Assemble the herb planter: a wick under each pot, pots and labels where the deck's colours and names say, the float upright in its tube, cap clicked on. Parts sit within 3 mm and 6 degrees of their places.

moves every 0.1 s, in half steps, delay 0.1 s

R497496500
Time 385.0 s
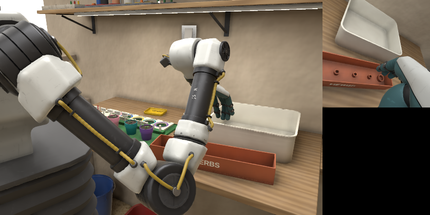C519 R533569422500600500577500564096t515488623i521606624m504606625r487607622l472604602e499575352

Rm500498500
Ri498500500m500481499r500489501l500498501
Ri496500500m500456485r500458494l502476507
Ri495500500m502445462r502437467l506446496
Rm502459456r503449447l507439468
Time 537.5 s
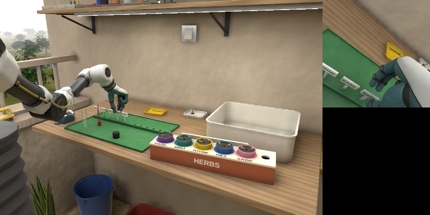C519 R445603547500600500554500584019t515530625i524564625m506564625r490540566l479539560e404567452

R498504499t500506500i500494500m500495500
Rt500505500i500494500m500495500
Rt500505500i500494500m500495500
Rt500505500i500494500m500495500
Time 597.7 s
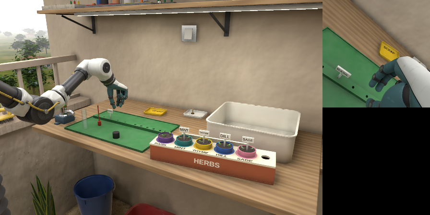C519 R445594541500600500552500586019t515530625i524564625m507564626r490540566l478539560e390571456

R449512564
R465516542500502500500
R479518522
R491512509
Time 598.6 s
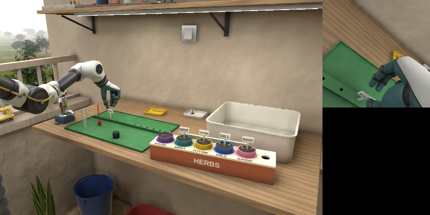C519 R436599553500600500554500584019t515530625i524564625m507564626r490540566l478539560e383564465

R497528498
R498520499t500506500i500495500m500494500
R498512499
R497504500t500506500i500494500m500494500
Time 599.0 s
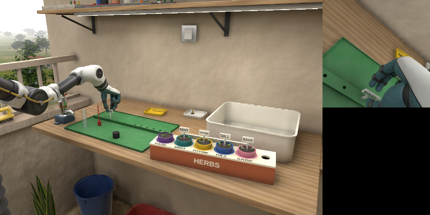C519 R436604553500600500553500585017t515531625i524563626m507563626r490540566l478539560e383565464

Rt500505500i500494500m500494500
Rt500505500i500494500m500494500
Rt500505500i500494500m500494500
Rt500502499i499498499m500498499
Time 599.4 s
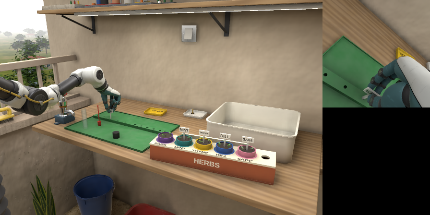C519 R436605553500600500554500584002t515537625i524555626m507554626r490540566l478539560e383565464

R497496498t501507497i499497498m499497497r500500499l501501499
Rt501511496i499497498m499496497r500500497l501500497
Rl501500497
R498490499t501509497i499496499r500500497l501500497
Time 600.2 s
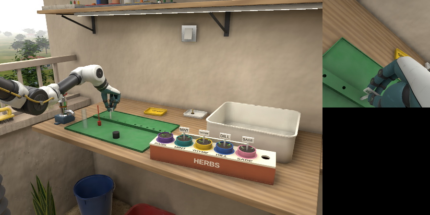C519 R436603553500600500554500584000t515539624i524554626m506554626r491540561l480539555e383565464

R515456476r499501497l500501498
R534452453
R552458427500498500500
R564464411500496500500r500501499l500501499
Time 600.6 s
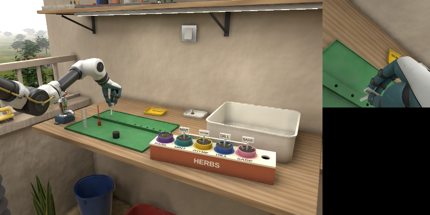C519 R439595549500600500554500584000t515539624i524554626m506554625r490540558l479540553e385566463

R570472402500494500500
R570476402500494500500
R570478402500494500500r500501499l500501499
R570478402499494502500
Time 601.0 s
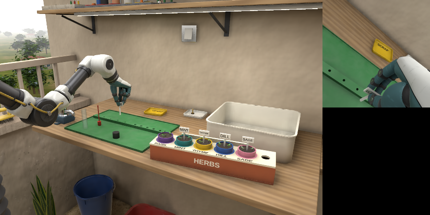C519 R453589530500600501551499586000t515539624i524554626m506554625r490541557l479541552e396573451

R569478404499494502500
R571478404r499501499
R571478404500496500500
R570478402500494500500
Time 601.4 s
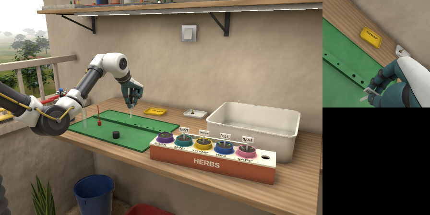C519 R468586510500600500547500588000t515539624i524554626m506554625r490542556l478542551e412574434

R569478404500494500500
R569478404500494500500
R570478402500494500500
R570480402
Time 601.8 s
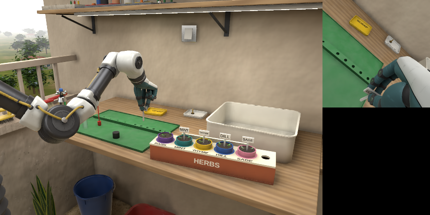C519 R483582491500600500544500590000t515539624i524554626m506554625r490543556l478542551e427568413

R569482404500496500500
R562490414
R552498427500498500500
R536512450500498500500
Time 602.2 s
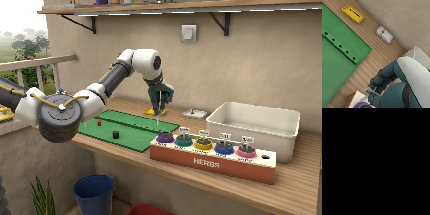C519 R498579472500600500541500591000t515539624i524554626m506554625r490543556l478542551e436555394

R519522474
R504522491
hold
hold
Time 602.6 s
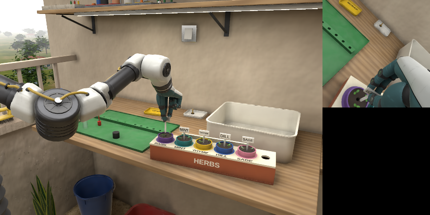C519 R503583465500600500540500592000t515539624i524554626m506554625r490543556l478542551e438552388

hold
R497498500503500500500
R496502499506498499500
R496502499507498497500
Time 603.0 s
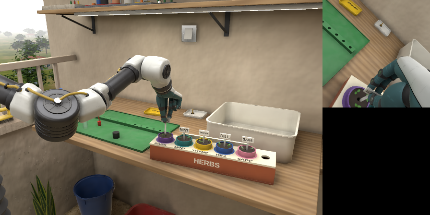C519 R503584465500600501540499592000t515539624i524554626m506554625r490543556l478542551e437552388

R497502498507498497500
R496504499507498500500
R497508498506498499500
R498512499
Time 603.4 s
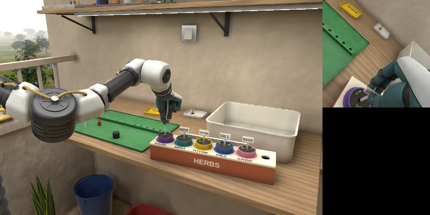C519 R503585465500600506539494592000t515539624i524554626m506554625r490543556l478542551e437550384

R497518500
R496518502t500508498i499495498
R497516500
R498508499
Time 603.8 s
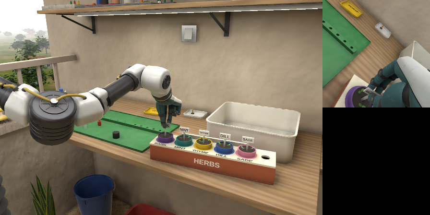C519 R503589465501600507538494592000t514539624i524554625m506554625r490543556l478542551e437551384

hold
hold
hold
hold
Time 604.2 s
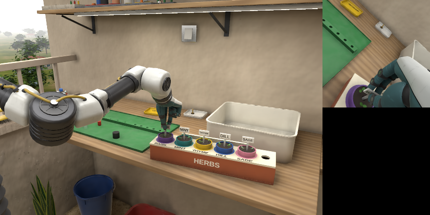C519 R503590465501600507538494592000t514539625i524553625m506554626r490543556l478542551e436552384

R496496502500502500500t501507498i499497499m500497499
R496496502498504499500t501505498i499498499r500500501l500499501
R494496501497504498500t500504498m500498499r500500502l501499502
R494496501t500504499r500499503l501499503
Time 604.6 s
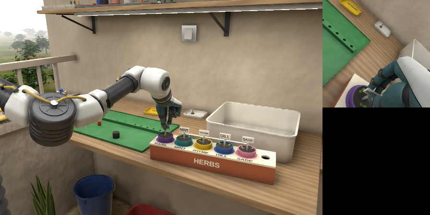C519 R503590465501600506540494592000t514538624i524554625m506554626r490542556l478541551e436553384

R494496501498502496500t500503499i500498500r500499503
R496496502i500499500r500499503l501499502
R496498502498502499500l500499502
Rr500500502
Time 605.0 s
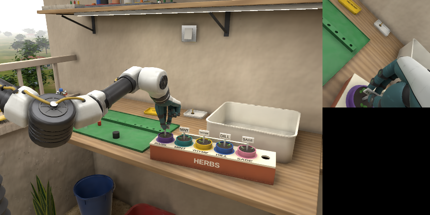C519 R503590465503600505541494591001t514538624i524554626m506554626r490541560l479540554e436553384

Rt501503499r500500502
Rl501500501
hold
Rt500502500m500499500
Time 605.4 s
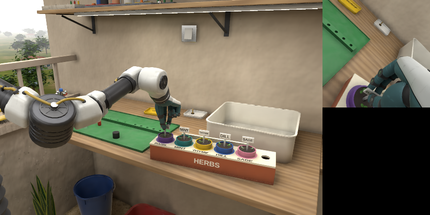C519 R502591465503600504541495591001t514538624i524554626m506554626r490541562l479540556e436554384

Rt500501500i500499500l499500500
Rt500499500i500501500m500501500
Rt500497500i500504500m500503500
Rt500495499i500507500m500506499
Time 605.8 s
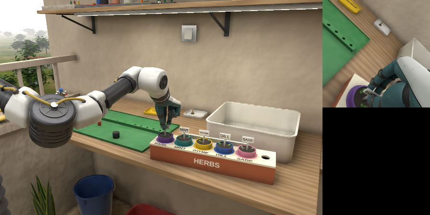C519 R502591465503600504541495591003t514536625i524554626m506554626r490541562l478540556e436554384

Rt500495500m500507500r500499501l501500501
Rt501498500i500504500m500505500r500500502l501500502
Rr500500502
Rr500500502l501500502
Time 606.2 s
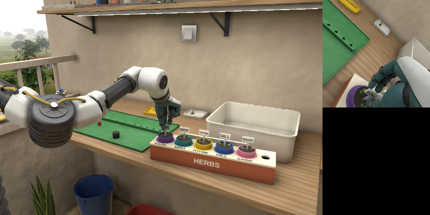C519 R502591465503600504541495591014t515532624i524561626m506561626r490541564l478539558e436554384

hold
Rr500499501
hold
Rr500500501
hold
R497496498
R495496497498502496500
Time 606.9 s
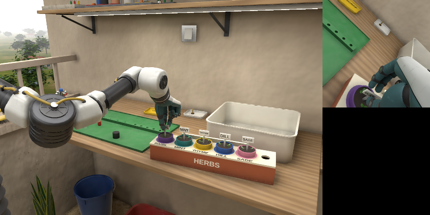C519 R502591465503600504541495591014t515532624i524561626m506562626r490540566l479539559e436554384

R494496498
R494498498498502496500
R496496499498502496500
hold
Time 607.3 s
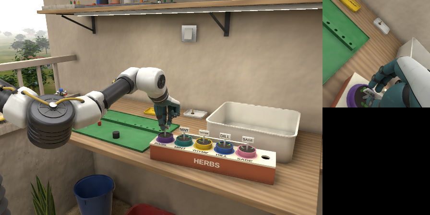C519 R502591465506600503542495590014t515532624i524561626m506562626r490540566l479539559e436554383

hold
hold
Rt500505500i500494500m500494500
hold
Rt500505500i500494500m500494500
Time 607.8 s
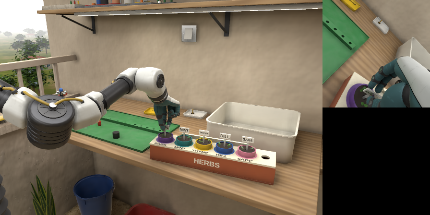C519 R502591465506600502543495590009t515535625i524559626m506559626r490540566l479539559e435554383

Rt500505500i500494500m500494500
Rt500505500i500495500m500494500
Rt500502499i499498499m500498499
Rt501507497i498497498m500498498r500500498l500500499
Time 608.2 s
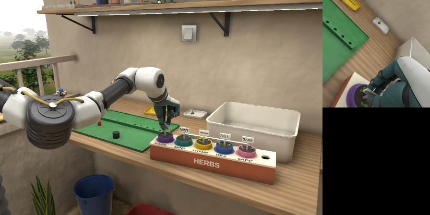C519 R502590465506600502543495590001t515537625i525553626m507553627r490540566l479539559e435554383

Rt501510496i498497498m499497497r500500497l500500497
hold
Ri499495498m499495498r500500497
Rr500500497l501501498
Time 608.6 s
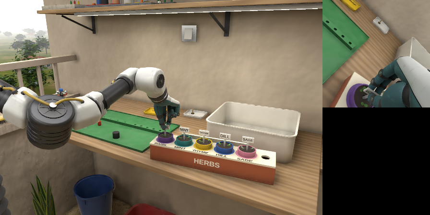C519 R502591465506600502543495590000t515539624i523554626m506554625r490540563l479540557e435554383

Rl501501498
Rm500496498r500500497l501501498
Rl500500498
Rr500501497l500500498
hold
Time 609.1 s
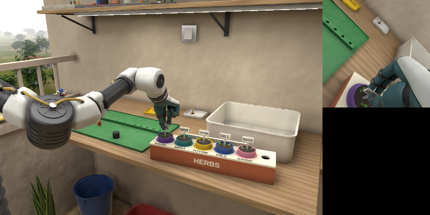C519 R502591465506600502543495590000t515539624i523554625m506553625r490540559l479540554e435554383

R500496500499494504500r500501498l500501498
R504494501500490510500
R503494502499492509500
R499498502499496504500t500509497r500501499
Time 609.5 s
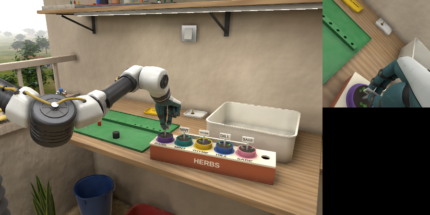C519 R503590465502600502539497592000t515539624i523554625m506553625r490541557l478541551e436554385

hold
hold
hold
Rt501507498i500496499r499501500
